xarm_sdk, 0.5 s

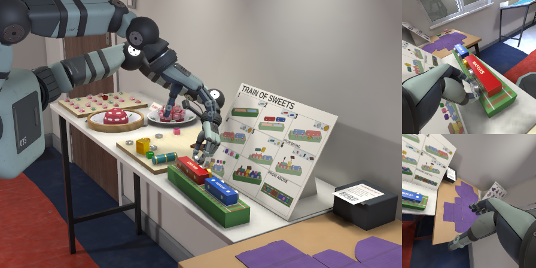R 550 -88 328, 0 0 -100, 100 0 0, 81, tips 13 -10 103, 18 89 104, 3 90 105, -11 90 102. L 517 294 75, -44 -29 -85, -56 83 1, 13, tips 11 -22 104, 13 -59 105, 5 -37 57, -8 -35 50. Base. Camera 729 -1238 685, -12 94 -33, 99 13 1
right.set_servo_cartesian([550.2, -88.3, 328.3, -179.9, 0.1, 90.0])
right.set_gripper_position(850)
right.move_thumb(12.5, -10.3, 103.3)
right.move_index(17.8, 89.0, 104.3)
right.move_middle(3.3, 89.6, 105.3)
right.move_ring(-10.6, 89.9, 102.2)
left.set_servo_cartesian([516.9, 293.8, 74.6, 179.5, -31.7, -145.7])
left.set_gripper_position(139)
left.move_thumb(11.4, -22.3, 104.4)
left.move_index(12.7, -59.0, 105.0)
left.move_middle(5.3, -37.2, 56.9)
left.move_ring(-8.2, -35.0, 50.3)
base.move(0.0, 0.0, 0.0)

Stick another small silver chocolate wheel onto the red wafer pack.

right.set_servo_cartesian([550.1, -88.4, 328.3, -179.9, 0.1, 90.0])
left.set_servo_cartesian([507.0, 288.1, 68.0, 179.0, -31.5, -144.4])
left.set_gripper_position(0)
left.move_thumb(11.6, -26.5, 103.5)
left.move_index(13.5, -53.9, 104.4)
left.move_middle(5.2, -36.8, 56.4)
left.move_ring(-8.2, -35.0, 50.4)
base.move(-0.1, 0.0, 0.0)
